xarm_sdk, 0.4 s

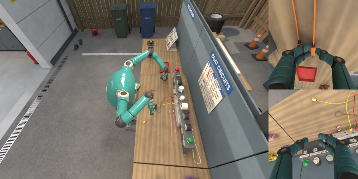R 341 -368 1153, 21 -9 -97, 33 94 -1, 27, tips 0 -22 145, 12 21 146, -12 21 146. L 513 340 834, 4 20 -98, -100 -2 -4, 9, tips 0 13 144, 12 -13 146, -12 -12 146. Base. Camera 278 -928 2197, -11 61 -78, 99 8 -7
right.set_servo_cartesian([340.7, -368.4, 1153.0, -179.2, 13.1, 161.0])
right.set_gripper_position(180)
right.move_thumb(0.0, -22.4, 145.1)
right.move_index(11.5, 21.3, 146.3)
right.move_middle(-11.5, 21.4, 146.4)
left.set_servo_cartesian([513.3, 340.4, 834.0, -177.4, 11.5, -88.3])
left.set_gripper_position(58)
left.move_thumb(0.0, 13.3, 144.4)
left.move_index(11.5, -12.7, 145.5)
left.move_middle(-11.5, -12.2, 146.2)
base.move(0.0, 0.0, 0.0)

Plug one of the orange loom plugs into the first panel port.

right.set_servo_cartesian([340.1, -368.9, 1152.9, -179.3, 13.1, 161.0])
right.set_gripper_position(185)
right.move_thumb(0.0, -23.1, 144.4)
right.move_index(11.5, 22.0, 145.7)
right.move_middle(-11.5, 22.2, 145.9)
left.set_servo_cartesian([502.4, 278.6, 884.5, -176.7, 11.4, -117.2])
left.set_gripper_position(0)
left.move_thumb(0.0, -6.1, 134.9)
left.move_index(11.5, 3.3, 139.1)
left.move_middle(-11.5, 3.7, 138.7)
base.move(0.0, 0.1, 0.0)
